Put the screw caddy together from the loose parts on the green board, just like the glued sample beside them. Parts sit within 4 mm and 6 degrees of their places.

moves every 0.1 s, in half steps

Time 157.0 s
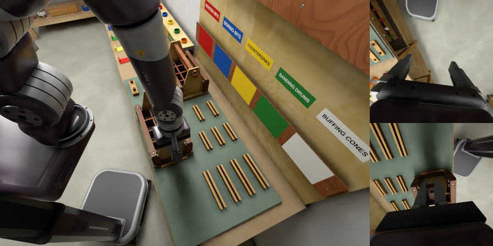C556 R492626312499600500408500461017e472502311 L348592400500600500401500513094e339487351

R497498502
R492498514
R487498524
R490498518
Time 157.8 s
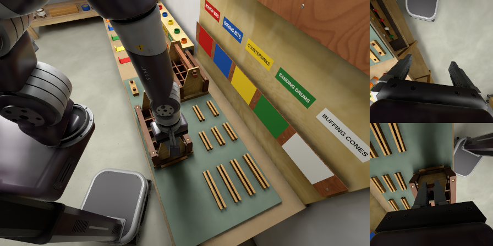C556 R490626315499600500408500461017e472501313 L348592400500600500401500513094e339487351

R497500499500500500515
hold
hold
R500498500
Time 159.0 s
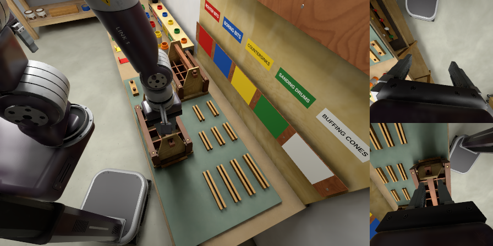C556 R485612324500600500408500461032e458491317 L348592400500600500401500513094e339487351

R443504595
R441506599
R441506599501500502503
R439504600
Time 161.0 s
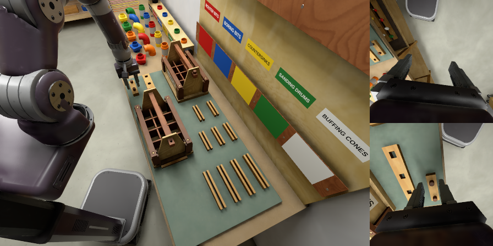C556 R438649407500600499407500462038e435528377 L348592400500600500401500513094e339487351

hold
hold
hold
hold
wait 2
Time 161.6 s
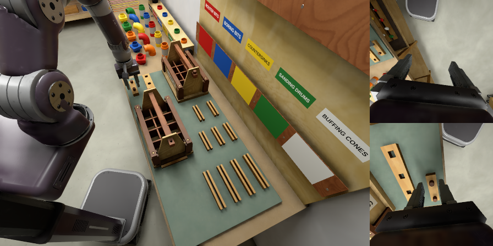C556 R438649407500600500407500462038e435528377 L348592400500600500401500513094e339487351

R501500495
hold
hold
hold
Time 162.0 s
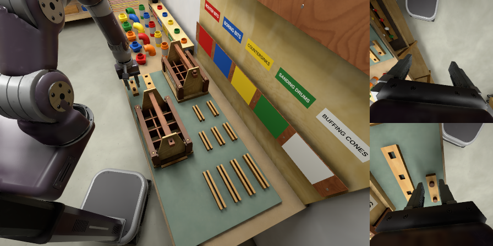C556 R438649406500600500407500462038e435528377 L348592400500600500401500513094e339487351

R501510497
R500524496
R500528496
R499522498
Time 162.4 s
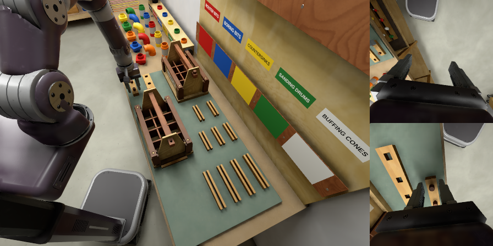C556 R438654406500600499407500462038e435532379 L348592400500600500401500513094e339487351

R499514498
R499508498
hold
hold
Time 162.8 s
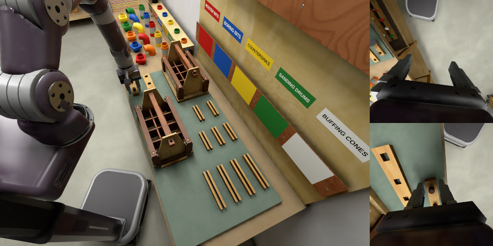C556 R438656406500600500407500462038e435534379 L348592400500600500401500513094e339487351

R500498500500500500468
hold
hold
R501498497
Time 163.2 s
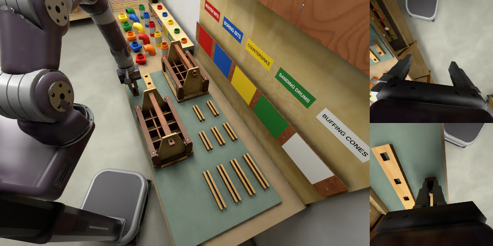C556 R438656406500600499407500462013e435534379 L348592400500600500401500513094e339487351

R501494497
R501472497
R501448495
R509428480
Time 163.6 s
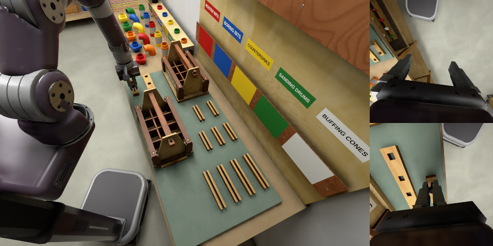C556 R438649405500600500408500462013e435529377 L348592400500600500401500513094e339487351

R520416464
R531414443
R541420428
R545424421
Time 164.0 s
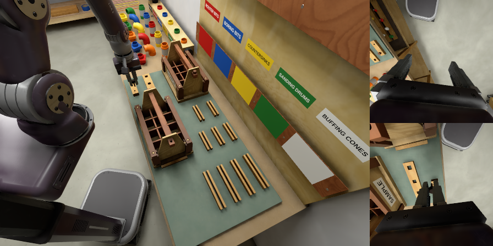C556 R445631393499600501407500462013e439512366 L348592400500600500401500513094e339487351

R545424421
R545424421
R544426422
R544428422
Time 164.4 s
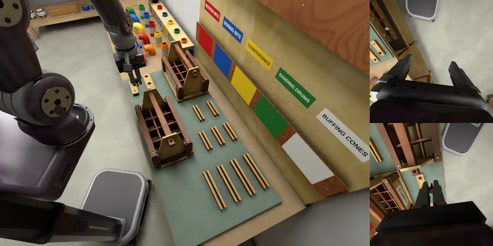C556 R455615377499600501408500462013e443498349 L348592400500600500401500513094e339487351

R543434420
R548456414
R553478407
R556490400
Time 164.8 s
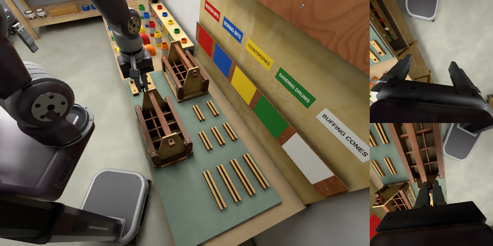C556 R465607359499600501408499462013e444490333 L348592400500600500401500513094e339487351

R557492397
R559494396
R559494396
R560494395496498498500
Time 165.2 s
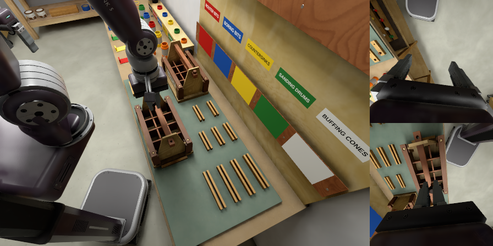C556 R477606338499600501408499462013e448488322 L348592400500600500401500513094e339487351

R559494396
R554494401
R548500410
R535520434
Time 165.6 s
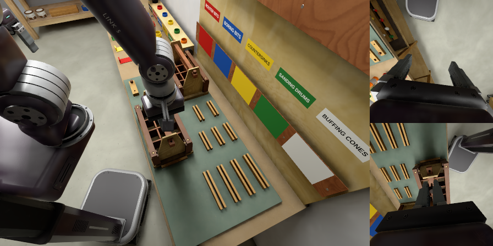C556 R488606318499600501408499461013e453488314 L348592400500600500401500513094e339487351

R522538459
R511536479
R503524493
R499512498
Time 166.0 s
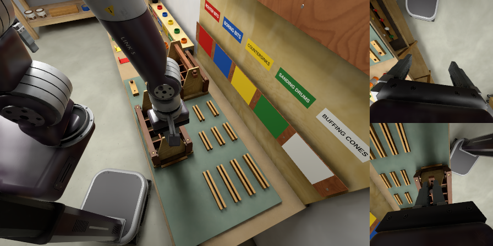C556 R490613315499600500408499461013e460492312 L348592400500600500401500513094e339487351

R497504499
hold
hold
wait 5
R498498501
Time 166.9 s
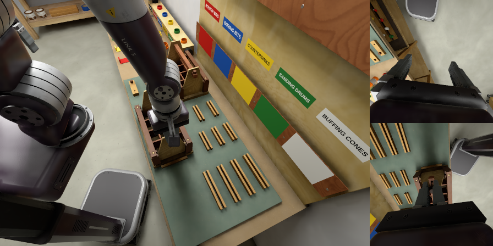C556 R490613315499600500408499461013e461493312 L348592400500600500401500513094e339487351

hold
hold
hold
R497506499
R497514499
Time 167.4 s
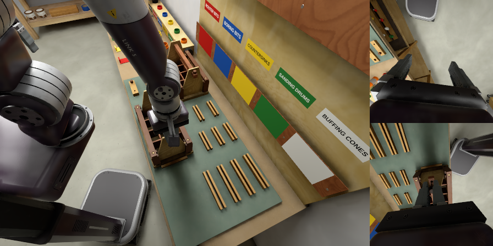C556 R490614315499600500408499461013e461493312 L348592400500600500401500513094e339487351

R499514498
R499510498
R497508499
R498506501
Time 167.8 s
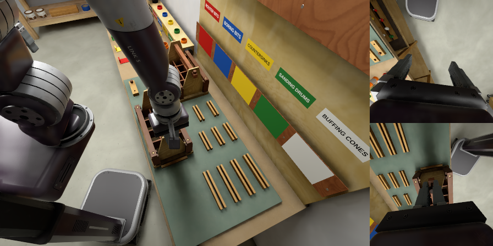C556 R490616315499600500408499461013e464495313 L348592400500600500401500513094e339487351

R497506499
R499508498
R499508498
hold
hold
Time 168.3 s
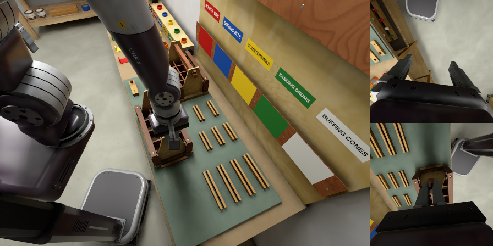C556 R490617315499600500408500461013e464495313 L348592400500600500401500513094e339487351

hold
R498508501e514502501 Le500502500
R497514499
R499518498
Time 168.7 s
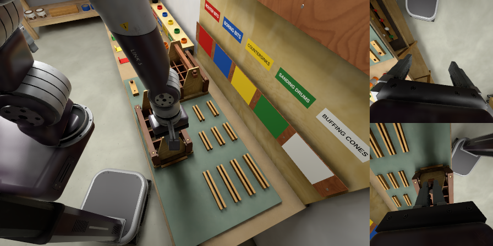C556 R490618315500600500408500461013e466495313 L348592400500600500401500513094e339487351

R499520498
R497522499
R497522499
R497522499
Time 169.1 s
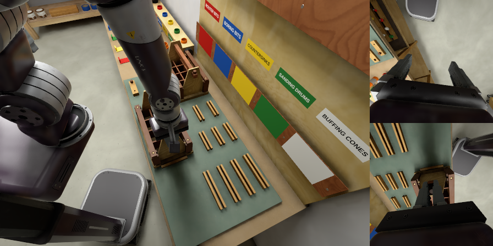C556 R490621315500600500408500461013e469498313 L348592400500600500401500513094e339487351

R499522498
R499516498
hold
hold
hold
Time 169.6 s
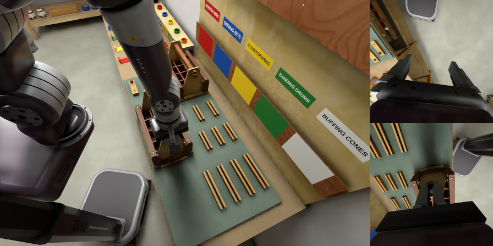C556 R490622315500600500408500461013e470499313 L348592400500600500401500513094e339487351

R499508498
R499502498
R500500500
hold
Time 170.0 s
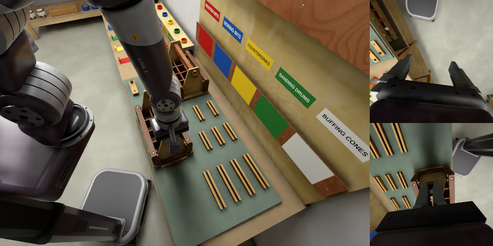C556 R490622315499600500408499461013e469498313 L348592400500600500401500513094e339487351

hold
hold
R500500500500500500517
hold
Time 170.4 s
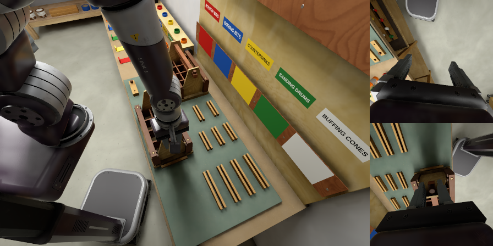C556 R491622315499600500408499461030e470498313 L348592400500600500401500513094e339487351

hold
hold
R497486499
R496462500
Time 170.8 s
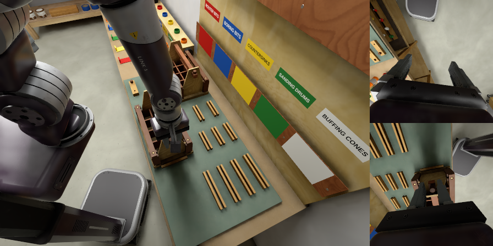C556 R491620315499600500408499461030e469498313 L348592400500600500401500513094e339487351

R491450508500504500500
R483454522500512500500
R472470546500520500500
R460488569502528499500
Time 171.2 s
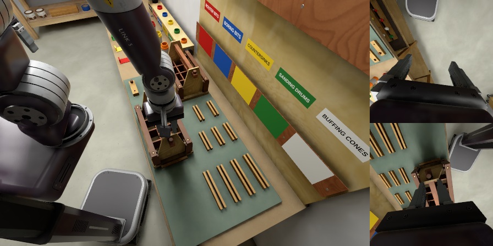C556 R486612322500600499404500471030e459492315 L348592400500600500401500513094e339487351

R450502587502536499500
R443506595501540502500
R441504599501542502503
R440504598503542501500
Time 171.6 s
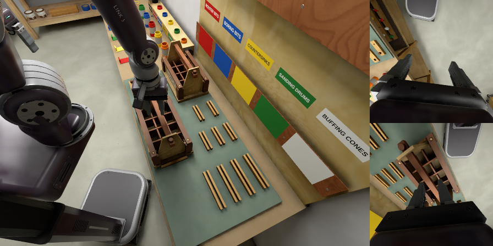C556 R475613342501600498400501500033e454491326 L348592400500600500401500513094e339487351

R440506598504544502500
R439506600504544502500
R439506600504542502500
R439504600503542501500
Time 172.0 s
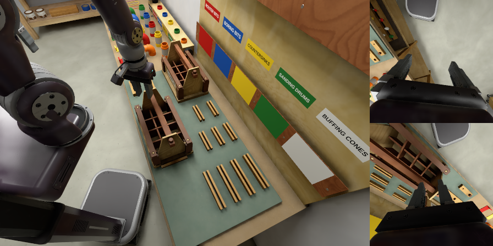C556 R463614363501600499405501532033e448493338 L348592400500600500401500513094e339487351

R442510597503542501503
R442520594504540502500
R445534590502538503500
R450546587502538503500
